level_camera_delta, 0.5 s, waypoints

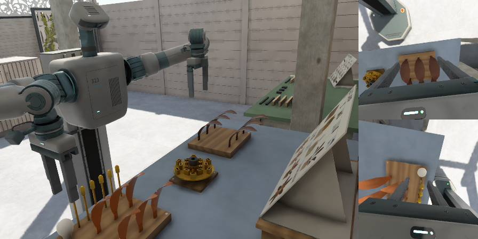R -322 405 595, 1 100 0, -83 1 55, 62. L 78 330 1294, 0 100 0, 54 0 84, 128. Base. Camera 578, -2 34 94, 100 5 0

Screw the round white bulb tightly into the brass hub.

R480620495500500501500 L500500500 B500500500
